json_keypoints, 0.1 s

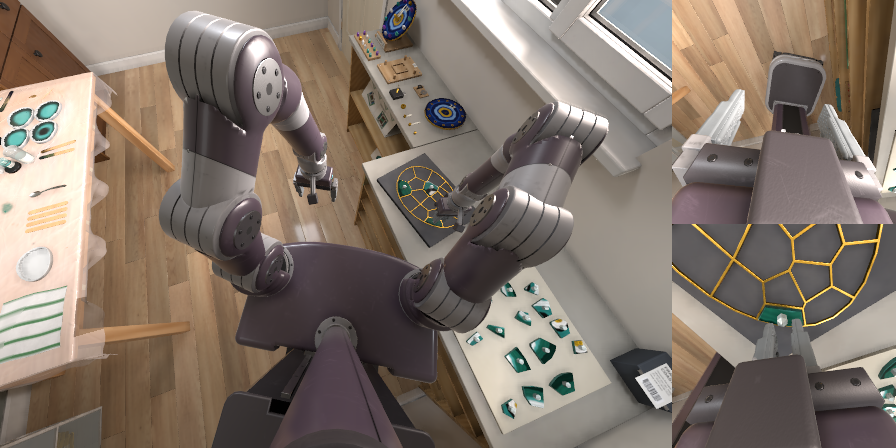R 377 -314 826, -1 0 -100, 20 -98 -1, 21. L 327 126 964, 0 0 -100, 0 -100 0, 94. Base. Camera -2 9 1591, 36 6 -93, 17 -99 0
{"right": {"points": [377.9, -313.9, 945.9, 372.6, -293.5, 826.0, 380.6, -333.6, 825.8]}, "left": {"points": [327.1, 126.1, 1084.5, 326.8, 69.2, 964.4, 326.8, 183.2, 964.5]}, "base": [0.0, 0.0, 0.000]}

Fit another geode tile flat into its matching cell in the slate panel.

{"right": {"points": [352.6, -330.2, 956.2, 347.2, -309.7, 836.4, 355.1, -349.8, 836.1]}, "left": {"points": [326.8, 125.9, 1084.6, 326.6, 69.0, 964.5, 326.6, 183.0, 964.6]}}
